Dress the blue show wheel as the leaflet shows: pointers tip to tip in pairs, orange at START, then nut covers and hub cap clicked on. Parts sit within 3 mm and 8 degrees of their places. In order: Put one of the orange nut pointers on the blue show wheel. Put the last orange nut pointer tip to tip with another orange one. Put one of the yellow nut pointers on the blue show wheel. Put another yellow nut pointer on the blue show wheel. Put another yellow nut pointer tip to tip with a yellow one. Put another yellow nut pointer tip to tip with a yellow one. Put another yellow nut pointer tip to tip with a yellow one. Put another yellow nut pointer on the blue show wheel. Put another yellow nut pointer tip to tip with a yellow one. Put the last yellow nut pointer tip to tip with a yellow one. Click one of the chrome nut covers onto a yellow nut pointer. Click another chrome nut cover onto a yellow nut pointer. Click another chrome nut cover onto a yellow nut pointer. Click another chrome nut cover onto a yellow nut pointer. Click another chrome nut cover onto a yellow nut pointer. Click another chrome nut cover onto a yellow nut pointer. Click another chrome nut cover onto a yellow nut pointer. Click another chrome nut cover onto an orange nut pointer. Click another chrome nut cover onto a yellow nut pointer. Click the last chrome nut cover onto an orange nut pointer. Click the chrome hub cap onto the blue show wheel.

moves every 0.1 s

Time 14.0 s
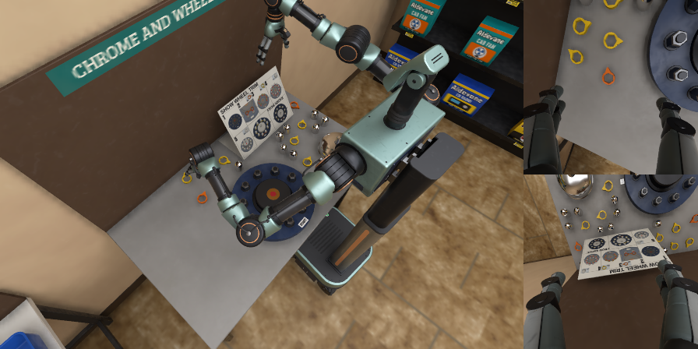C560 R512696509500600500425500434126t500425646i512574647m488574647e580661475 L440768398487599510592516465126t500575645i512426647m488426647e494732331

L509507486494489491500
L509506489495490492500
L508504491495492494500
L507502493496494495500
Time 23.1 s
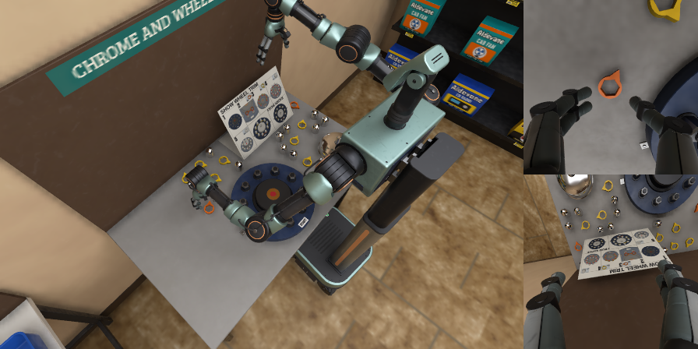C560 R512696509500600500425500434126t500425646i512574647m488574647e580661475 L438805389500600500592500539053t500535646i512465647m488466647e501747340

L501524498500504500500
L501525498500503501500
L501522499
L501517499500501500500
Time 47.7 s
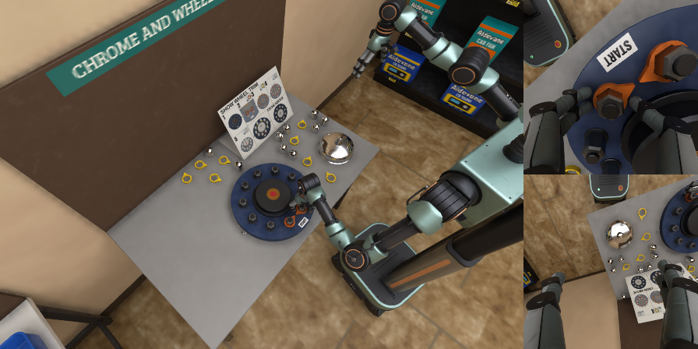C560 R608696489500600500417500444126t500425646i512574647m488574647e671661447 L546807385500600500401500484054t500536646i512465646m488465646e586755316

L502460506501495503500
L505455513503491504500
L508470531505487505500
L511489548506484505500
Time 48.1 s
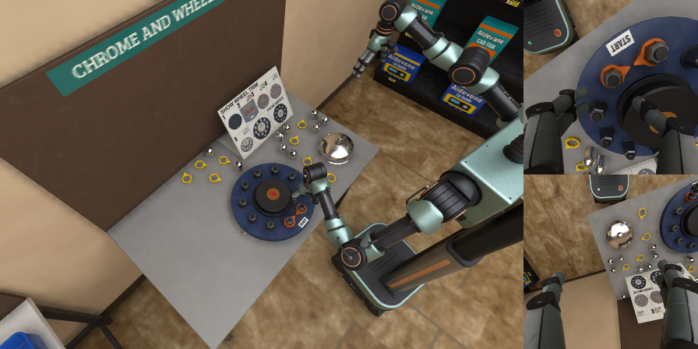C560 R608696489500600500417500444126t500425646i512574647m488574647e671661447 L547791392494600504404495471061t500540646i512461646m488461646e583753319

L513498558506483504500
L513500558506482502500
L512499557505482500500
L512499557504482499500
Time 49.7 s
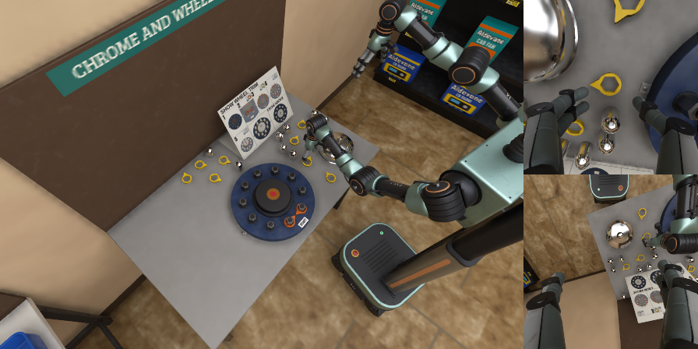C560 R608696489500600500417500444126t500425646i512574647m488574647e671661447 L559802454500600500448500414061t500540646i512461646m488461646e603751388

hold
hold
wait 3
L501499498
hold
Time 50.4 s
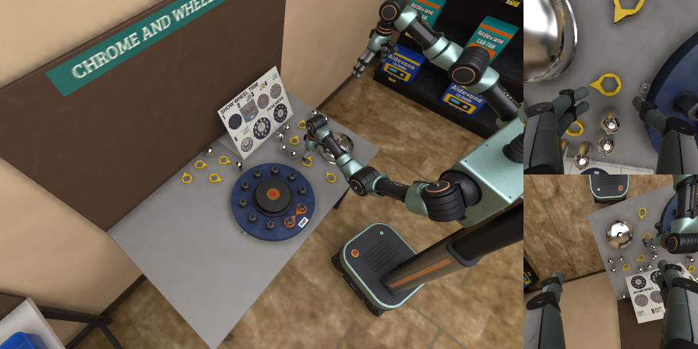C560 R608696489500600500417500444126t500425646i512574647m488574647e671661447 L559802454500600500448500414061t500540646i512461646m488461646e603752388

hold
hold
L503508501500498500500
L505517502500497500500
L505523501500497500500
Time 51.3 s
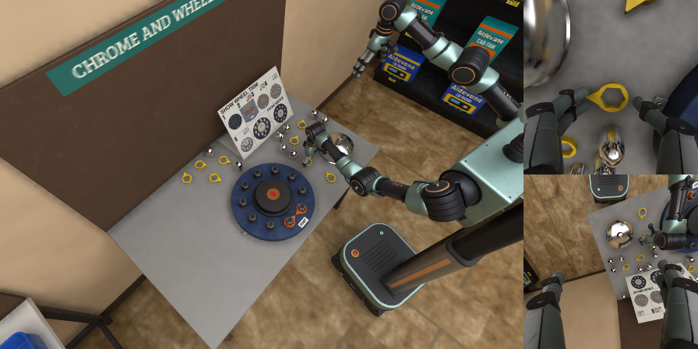C560 R608696489500600500417500444126t500425646i512574647m488574647e671661447 L560816455500600500452500412061t500540646i512461646m488461646e604752388

L501507499t500496500i500504500m500504500
Lt500495500i500505500m500505500
L501500499t500495500
Lt500495500i500505500m500505500
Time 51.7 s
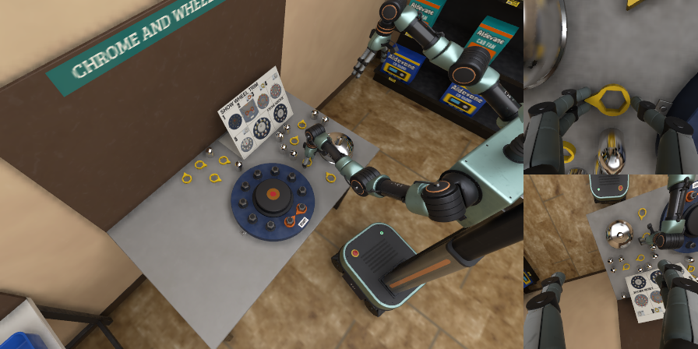C560 R608696489500600500417500444126t500425646i512574647m488574647e671661447 L560818455500600500452500412055t500536646i512465646m488464646e604752388

Lt500495500i500505500m500505500
Lm500505500
Lt500496499i500502500m500502500
Lt500492498i500505499m500505499
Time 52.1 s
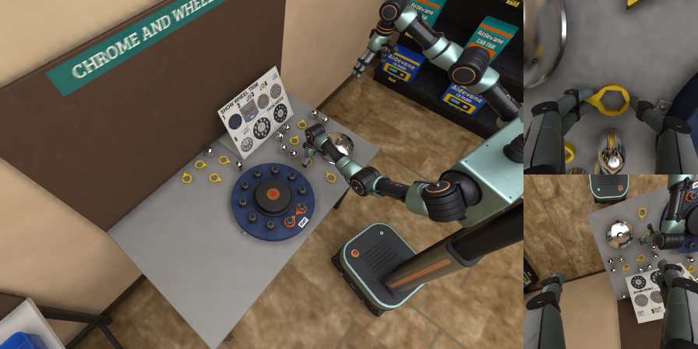C560 R608696489500600500417500444126t500425646i512574647m488574647e671661447 L560818455500600500452500412050t500535646i512468646m488467647e604752388

L501499499t500488498i500507499m500508499
L501488498500497500500m500507499
L500474497500494500500t500489498i500509499m500509499
L497460491500487500500t500489497i500510498m500510498
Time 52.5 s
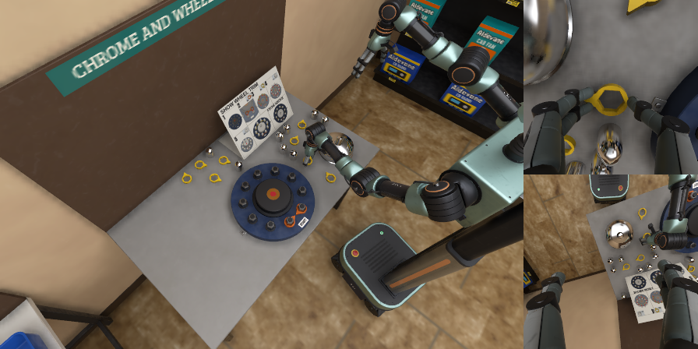C560 R608696489500600500417500444126t500425646i512574647m488574647e671661447 L560813455500600500456501410046t500532645i512468646m488467646e604753388

L491452481499480500500
L484458469499477500500
L479467459500476500500
L475477452500476500500
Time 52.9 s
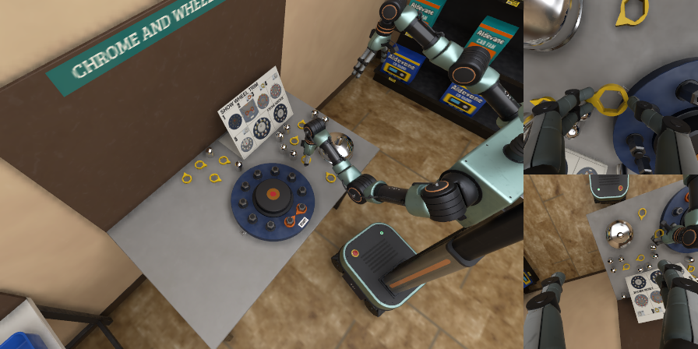C560 R608696489500600500417500444126t500425646i512574647m488574647e671661447 L554796443500600501487500401046t500532645i512469646m488468646e600756380

L472485449499476500500
L472493448499476499500
L472496447500475499500
L472498448500475500500
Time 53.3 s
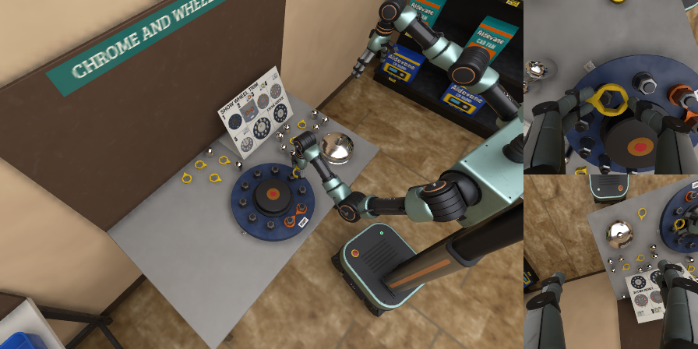C560 R608696489500600500417500444126t500425646i512574647m488574647e671661447 L541792421500600500523500403046t500532645i512469646m488468646e589758361

L472499447500475500500
L473499448500476500500
L472498447499476500500
L472498447500476500500
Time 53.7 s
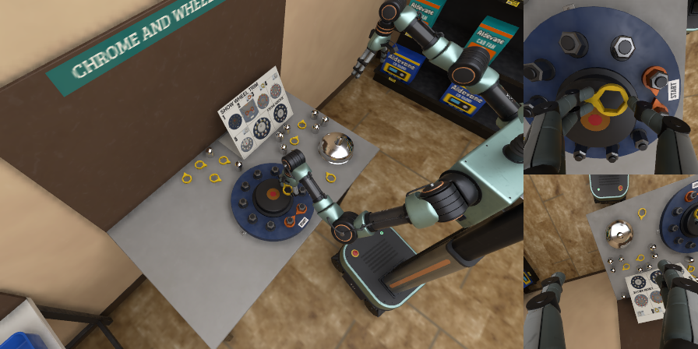C560 R608696489500600500417500444126t500425646i512574647m488574647e671661447 L529792398500600500556500417046t500532645i512469646m488468646e578753339

L473499448500476500500
L472499448500476500500
L473499450500476500500
L476499453500478500500
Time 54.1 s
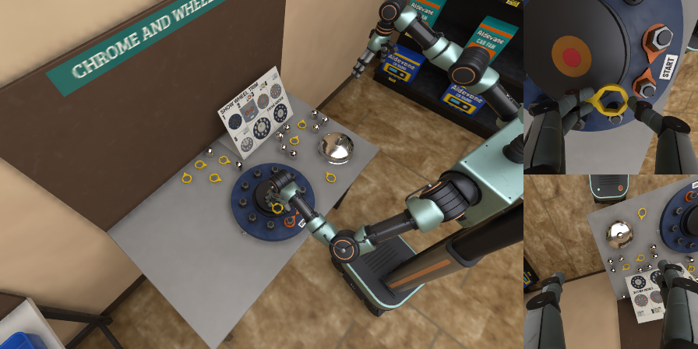C560 R608696489500600500417500444126t500425646i512574647m488574647e671661447 L516792376500600500582500443046t500532645i512469646m488468646e572740319

L481501461500482500500
L487504473500488501500
L493507485500493501500
L498505494
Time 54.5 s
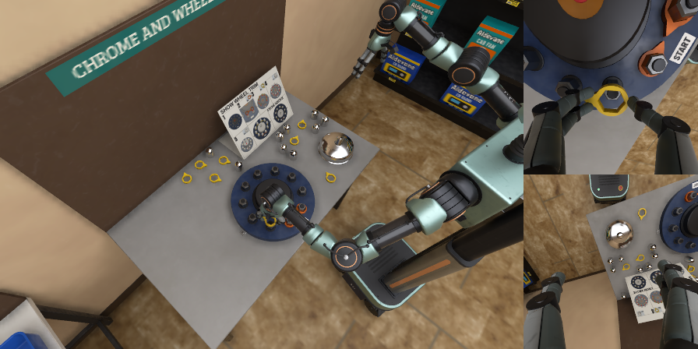C560 R608696489500600500417500444126t500425646i512574647m488574647e671661447 L510794364500600500592500460046t500532645i512469646m488468646e570734312

hold
hold
hold
hold
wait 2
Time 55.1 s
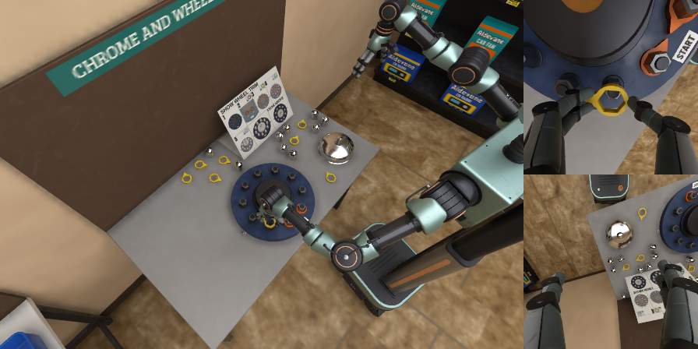C560 R608696489500600500417500444126t500425646i512574647m488574647e671661447 L509795364500600500592500460046t500532645i512469646m488468646e570734312

L503498500
hold
hold
hold
L503501500500498500500
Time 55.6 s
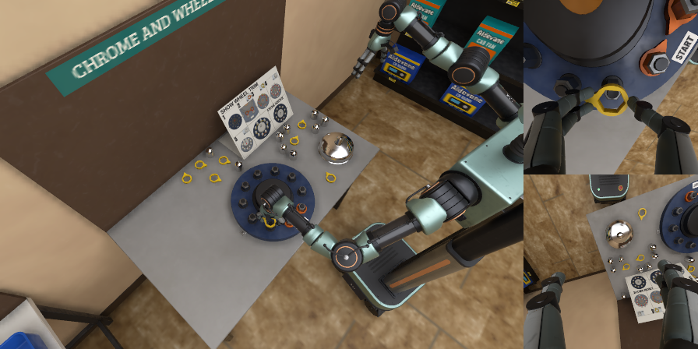C560 R608696489500600500417500444126t500425646i512574647m488574647e671661447 L510795364500600500592500460046t500532645i512469646m488468646e570734311

L504503500500496500500
L504508500
L503511500
L502512499
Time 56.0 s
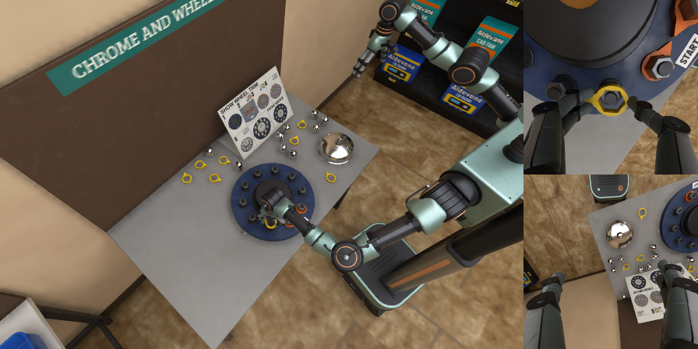C560 R608696489500600500417500444126t500425646i512574647m488574647e671661447 L510799364500600500593500463046t500532645i512469646m488468646e571736312

L501511499
L502514500
L502515500
L502514500
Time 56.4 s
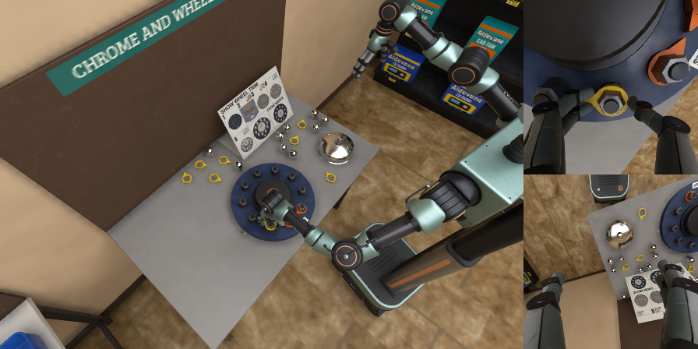C560 R608696489500600500417500443126t500425646i512574647m488574647e671661447 L510806364500600500593500463046t500532645i512469646m488468646e573740314

L502511500t500492499i500507499m500507499
L502505500t500497500i500502500m500502500
Lt500501500i500499500m500499500
Lt500502500i500498500m500498500
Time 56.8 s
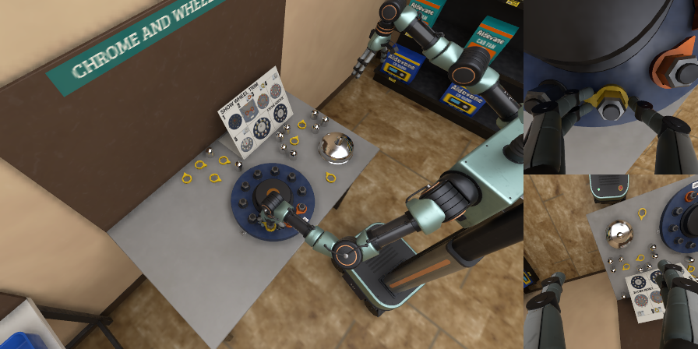C560 R608696489500600500417500443126t500425646i512574647m488574647e671661447 L510808364500600500593500463049t500533645i512468646m488466646e574741315

Lt500503500i500497500m500497500
Lt500504500i500496500m500496500
Lt500505500i500493500m500494500
Lt500504500i500493500m500494500
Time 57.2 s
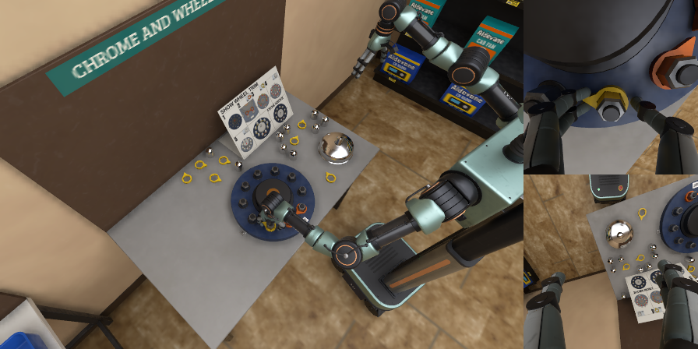C560 R608696489500600500417500444126t500425646i512574647m488574647e671661447 L510808364500600500593500463058t500538645i512463646m488462646e574741315

Lt500503500
Li500499500m500500501
Lm500501500
Lm500502500
Li500501500
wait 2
L501489499t500499500m500501500
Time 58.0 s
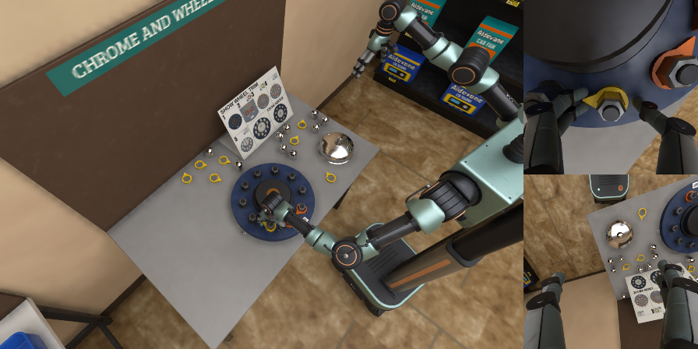C560 R608696489500600500417500444126t500425646i512574647m488574647e671661447 L510808364500600500593500463062t500540645i512461646m488461647e574741315

L501479499t500492499i500506499m500506499
L502471499t500497500i500503500m500503500
L502468500t500493499i500506500m500506500
L502472500t500485497i500512499m500512499
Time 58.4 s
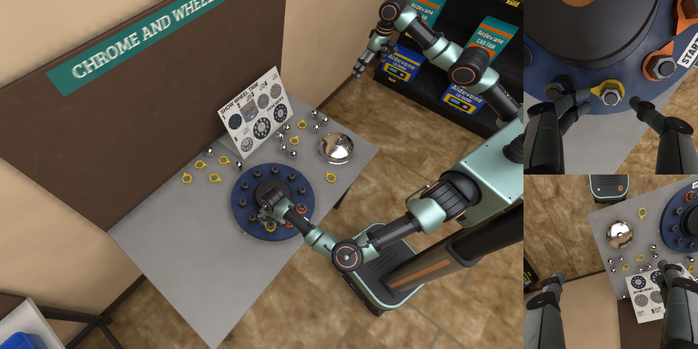C560 R608696489500600500417500444126t500425646i512574647m488574647e671661447 L510798364500600500593500463053t500535645i512465646m488465646e571736312

L502480500t500501500i500501500m500501500
L502490499
L501495499i500495501
hold
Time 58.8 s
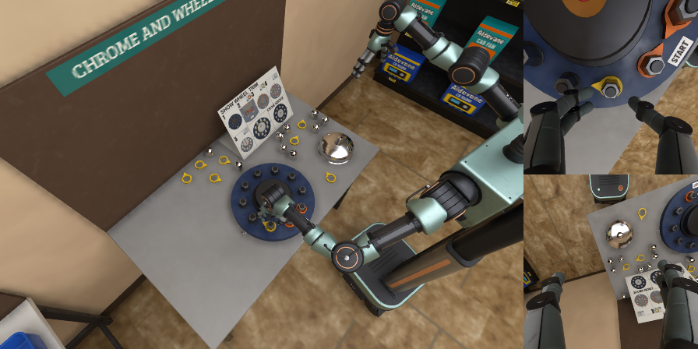C560 R608696489500600500417500444126t500425646i512574647m488574647e671661447 L510793364500600500593500463051t500534645i512467646m488467646e570732310

hold
hold
B501504497
B503512493
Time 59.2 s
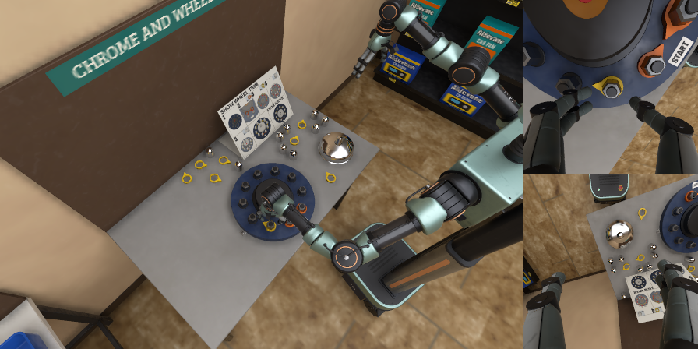C560 R608696489500600500417500444126t500425646i512574647m488574647e671661447 L510792365500600500593500463052t500535645i512466647m488466646e569732310

B505521488
B507529483
B509537479
B511544475
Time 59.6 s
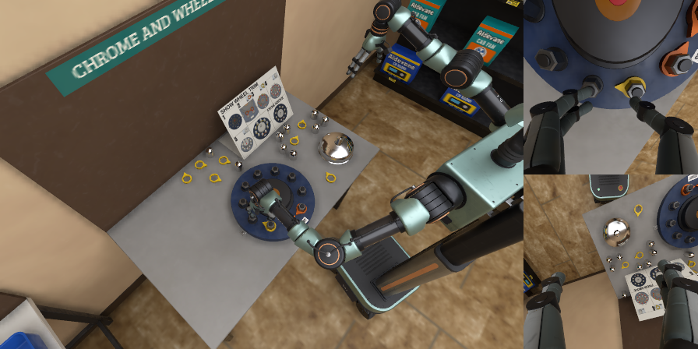C560 R602696489500600500414500448126t500425646i512574647m488574647e664662444 L497793370500600500591500458052t500535645i512466647m488466646e556733313

B512551470
B514556467
B516561464
B517564462
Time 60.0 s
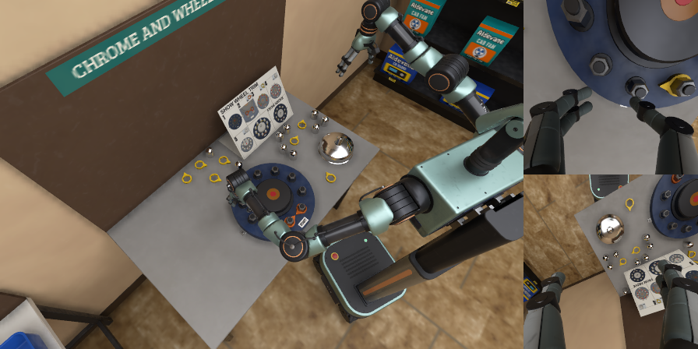C560 R592696489500600500409500458126t500425646i512574647m488574647e649662438 L475792381500600500586500449052t500535645i512466647m488466646e529733318

B517565461
B518568460
B518568460
B518569459
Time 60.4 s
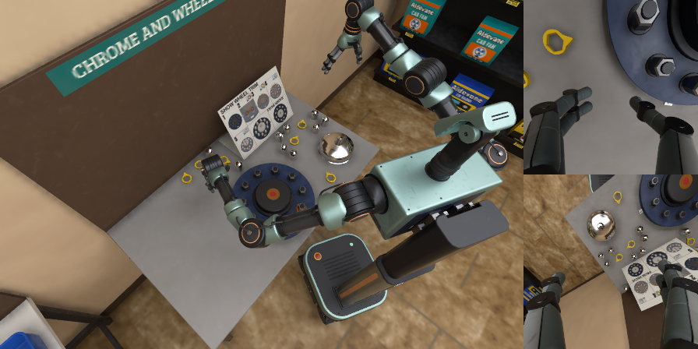C560 R579696491500600500405500469126t500425646i512574647m488574647e630661433 L451793398500600500579500439052t500535645i512466647m488466646e497733328

B517566461
B516563463
B515559465
B514555467
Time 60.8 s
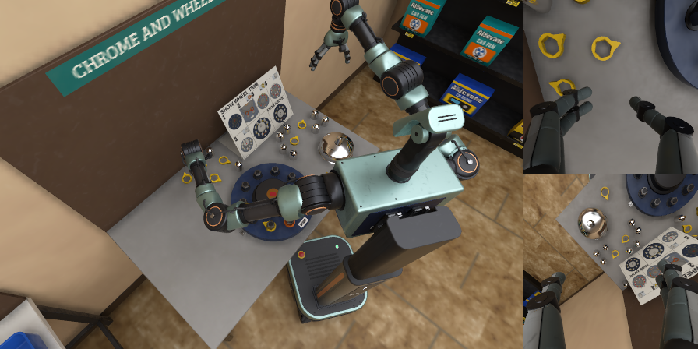C560 R567696494500600500402500479126t500425646i512574647m488574647e612661431 L430793416500600500572500430052t500535645i512466647m488466646e467733342

B513548471
B511542475
B509536479
B506528484
